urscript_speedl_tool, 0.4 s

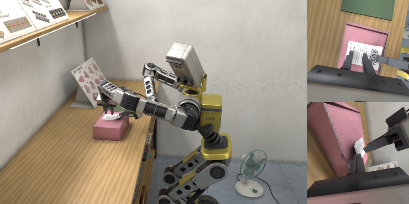R -188 761 1685, -89 44 13, -43 -90 6, 0. L -261 746 1690, 3 91 40, 99 3 -14, 28. Base. Camera 863, 0 37 93, 100 0 0

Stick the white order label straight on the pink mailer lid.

speedl(in_tool([0.000, 0.000, 0.000, 0.00, 0.00, 0.00]), a=5) # right
rq_move(255) # right
speedl(in_tool([-0.021, 0.000, 0.052, 0.00, 0.00, 0.00]), a=5) # left
rq_move(190) # left
set_base([0.000, 0.000, 0.000])
